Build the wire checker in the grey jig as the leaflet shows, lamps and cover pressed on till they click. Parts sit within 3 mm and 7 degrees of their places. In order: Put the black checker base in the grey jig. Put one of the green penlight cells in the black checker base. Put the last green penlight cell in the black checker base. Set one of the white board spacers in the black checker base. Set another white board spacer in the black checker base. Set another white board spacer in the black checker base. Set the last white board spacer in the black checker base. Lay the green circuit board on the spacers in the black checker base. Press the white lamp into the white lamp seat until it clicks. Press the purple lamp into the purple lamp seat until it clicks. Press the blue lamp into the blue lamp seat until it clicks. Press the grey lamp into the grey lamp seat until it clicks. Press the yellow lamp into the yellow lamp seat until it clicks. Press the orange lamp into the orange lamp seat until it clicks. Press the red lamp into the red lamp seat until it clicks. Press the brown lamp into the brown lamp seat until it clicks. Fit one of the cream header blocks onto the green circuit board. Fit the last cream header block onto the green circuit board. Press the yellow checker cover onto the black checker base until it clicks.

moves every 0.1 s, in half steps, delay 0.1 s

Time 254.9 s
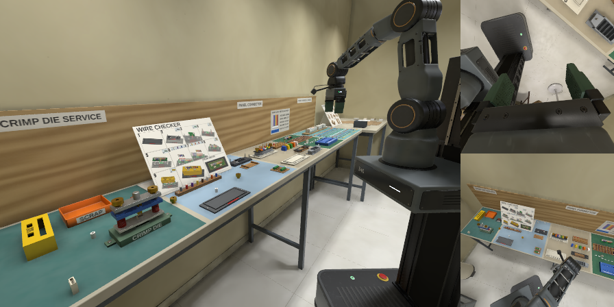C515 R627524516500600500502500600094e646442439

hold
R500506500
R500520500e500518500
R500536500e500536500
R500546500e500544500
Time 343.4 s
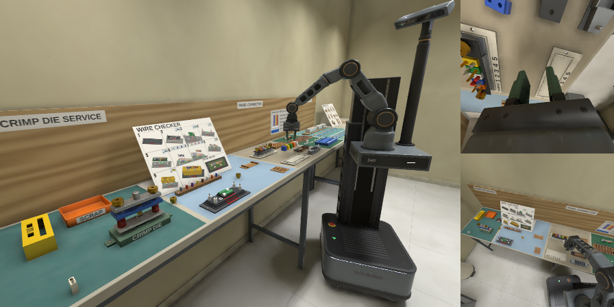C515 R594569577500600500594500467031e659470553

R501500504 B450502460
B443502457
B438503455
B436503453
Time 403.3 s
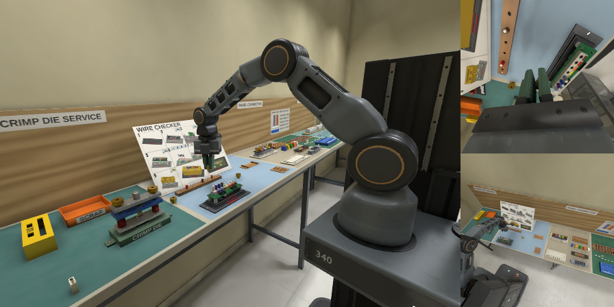C515 R477566444500600500597500476008e534476392

R535470464500538500500
R533472464498536500500
R524488474498526500500
R514506486500516500500
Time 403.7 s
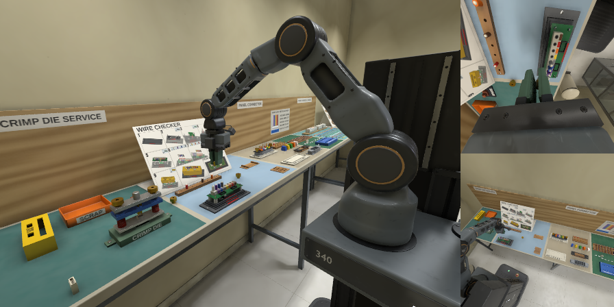C515 R484559437500600500587500450008e541469386

R507510493
R502506498
R500504500
hold
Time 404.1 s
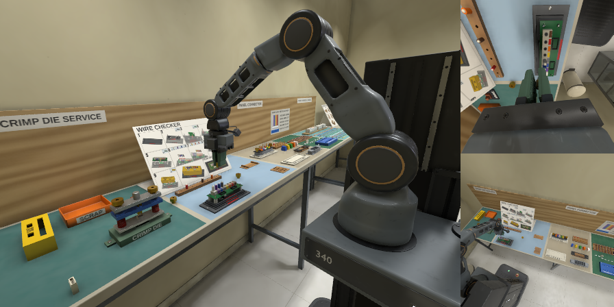C515 R486561435500600500584500446008e541469386

hold
hold
hold
R512520500
R522540500
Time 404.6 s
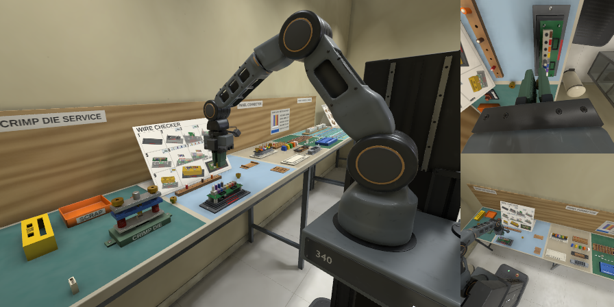C515 R486562435500600500585500447008e541469386

R527546502
R524542500
R514538500502500500500
R504534499
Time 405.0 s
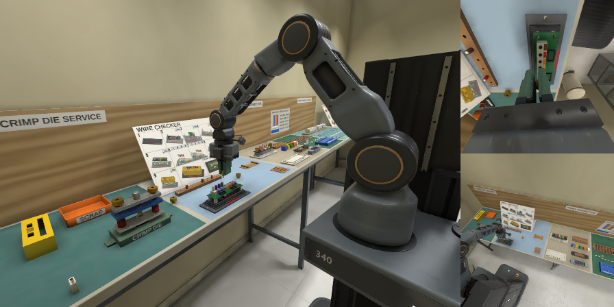C515 R491572435500600500584500447008e540471388

R500532500
R500530500
R500526500
R500520500
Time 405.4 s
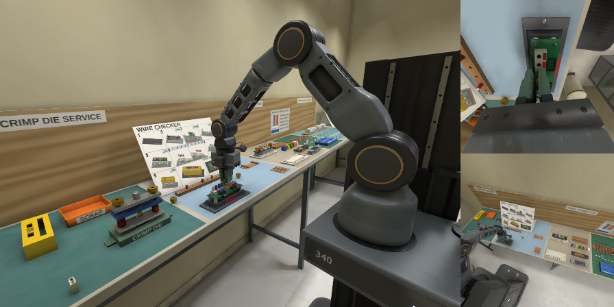C515 R492579435500600501585500447008e538473390

R500522500
R500528500
R500528500
R500524500500500498510
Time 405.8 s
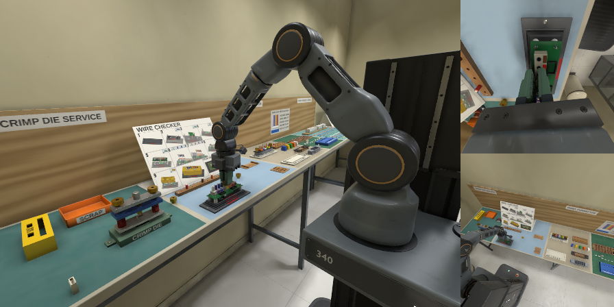C515 R492580435499600500585501447009e538473391

R500512500500502498508
R500500500502502498500
R500498500
hold
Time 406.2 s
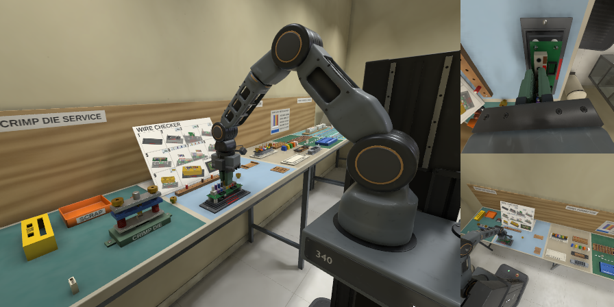C515 R491580435500600500584500446011e538473391

hold
R500498500
hold
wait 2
R500482500
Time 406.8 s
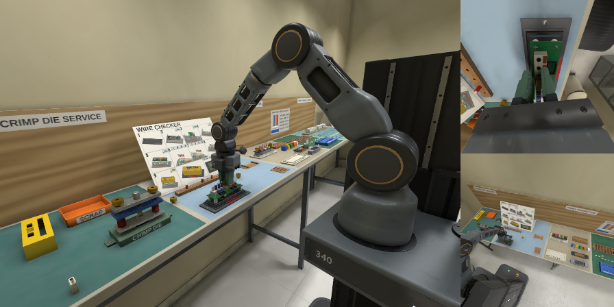C515 R492580435500600501584500446017e538473391

R499466504
R488460528500504500500
R477464556500508500500
R465476581500510500500
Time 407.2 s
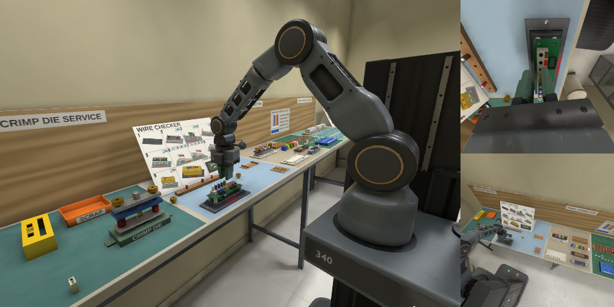C515 R490572440500600501583500445017e539473392

R459486594500512500500
R458496600500514500500
R458502600500514500500
R460512592500512502500
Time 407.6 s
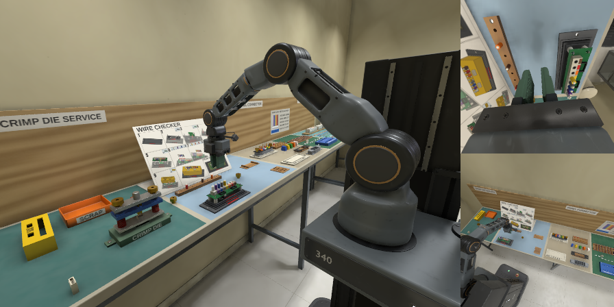C515 R481570460501600500578499437017e532488404

R466522577500510502500
R479530546
R491532520
R497522505
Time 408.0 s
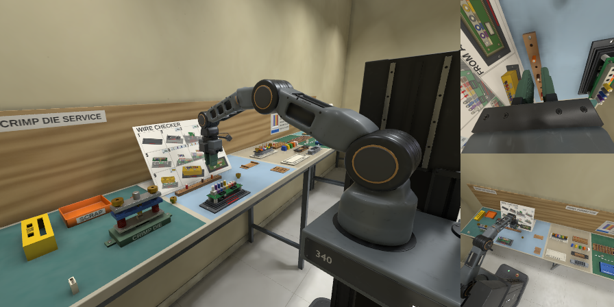C515 R475575474500600500574499433017e527504411

R498512500
R500504500500502500500
R500502500
hold
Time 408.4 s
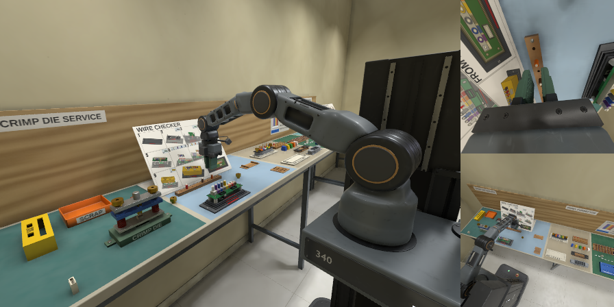C515 R474577474500600500573500432017e527505412

hold
hold
R508518509
R513534518
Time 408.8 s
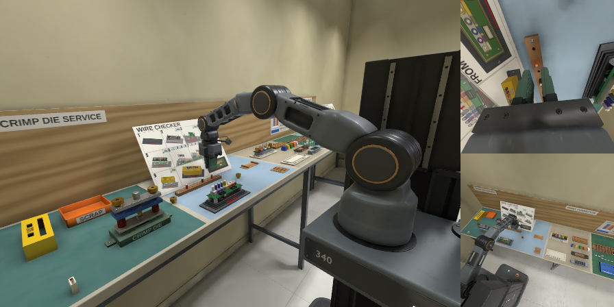C515 R475579475500600500573500432017e527505412

R511538516
R505532507
R502532502
R502530502
